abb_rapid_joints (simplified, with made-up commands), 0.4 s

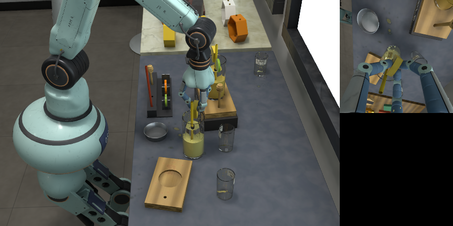R joints 19 10 109 2 56 -6, 391 -134 175, -4 0 -100, 97 -24 -4, 14, tips 0 -18 146, 11 9 144, -11 9 144. Torso joints 272. Base. Camera 306 -1176 997, 0 78 -63, 100 -3 -4
MoveAbsJ [18.6,9.8,109.2,2.5,55.7,-5.8], v10, fine, tool0;
g_MoveTo 14.4;
Set_thumb [0.0,-17.8,145.7];
Set_index [11.1,8.6,144.3];
Set_middle [-10.7,8.8,144.0];
Set_torso [271.5];
Set_base [0.0,0.0,0.0];

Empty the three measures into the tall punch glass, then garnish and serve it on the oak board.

MoveAbsJ [18.6,9.8,109.3,2.5,55.4,-5.8], v10, fine, tool0;
g_MoveTo 22.4;
Set_thumb [0.0,-21.2,145.6];
Set_index [15.0,10.4,144.2];
Set_middle [-14.6,10.5,143.9];
Set_base [-0.1,-0.1,0.0];
